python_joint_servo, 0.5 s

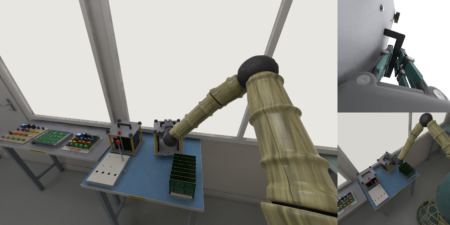R joints 124 25 26 115 12 72 53, 881 -219 1111, 97 -19 -18, 17 -5 98, 15. Torso joints 739. Base. Camera 142 -25 1614, 85 -23 -48, -26 -97 0
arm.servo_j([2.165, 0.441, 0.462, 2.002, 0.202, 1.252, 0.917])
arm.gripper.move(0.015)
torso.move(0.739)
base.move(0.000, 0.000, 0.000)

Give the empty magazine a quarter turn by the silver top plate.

arm.servo_j([2.187, 0.573, 0.428, 2.001, -0.295, 0.922, 0.993])
arm.gripper.move(0.000)
torso.move(0.740)
